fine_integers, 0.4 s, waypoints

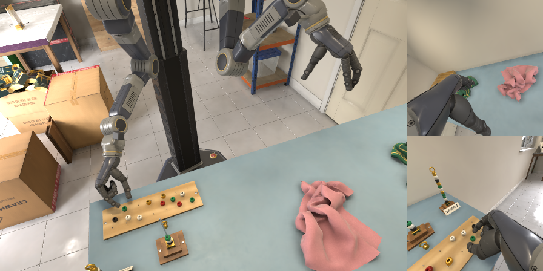R 365 -411 848, 66 17 -74, 24 -97 0, 13, tips 15 27 125, 15 67 126, 6 44 74, -10 40 66, -21 39 59. L 537 200 1121, 8 -4 -100, -94 -34 -6, 96, tips 15 12 123, 21 -106 124, 4 -106 125, -13 -107 122, -28 -104 102. Base. Camera 863 -360 1485, -64 33 -69, 52 85 -8
36451,-41132,84829,-28244,-3475,-11014,1304,1470,2715,12458,1529,6675,12591,615,4365,7391,-980,4010,6567,-2143,3917,5925,53661,20030,112111,-25538,17988,-1412,9600,1502,1196,12309,2112,-10564,12425,399,-10617,12531,-1256,-10691,12154,-2816,-10436,10223,0,0,0

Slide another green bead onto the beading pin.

37300,-41846,83074,-28241,-3472,-11006,1016,1470,2915,12458,1529,6475,12591,614,4379,7391,-984,4039,6535,-2084,3901,5882,53616,20046,112125,-25524,17980,-1431,9600,1501,1195,12310,2112,-10563,12425,399,-10616,12531,-1257,-10691,12154,-2816,-10435,10223,0,3,1
